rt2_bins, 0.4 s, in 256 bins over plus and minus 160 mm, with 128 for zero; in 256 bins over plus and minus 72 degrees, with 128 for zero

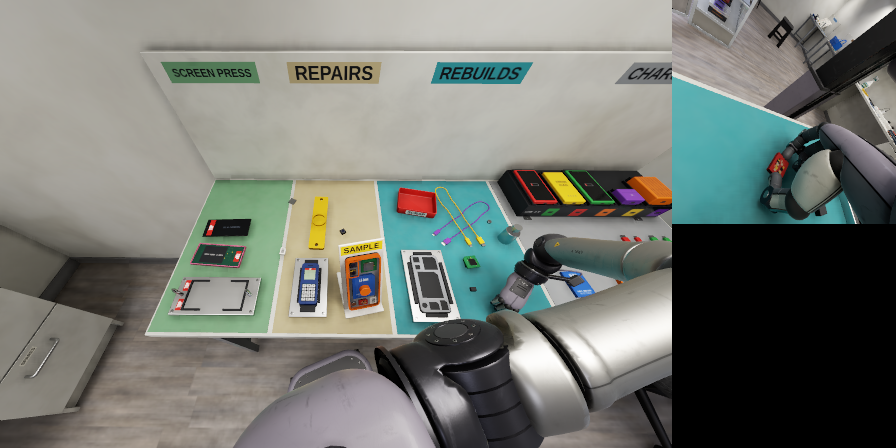R 115 -502 -1, 0 -1 -100, -48 88 0, 11, tips 15 22 91, 15 55 92, 5 37 58, -8 34 52. Base. Head -21 55. Camera 117 -28 627, 54 -20 -82, -35 -94 0

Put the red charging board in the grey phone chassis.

0 128 128 131 128 128 128 255 128 128 128 128 127 128 128 128 127 128 128 127 128 128 128 128 128
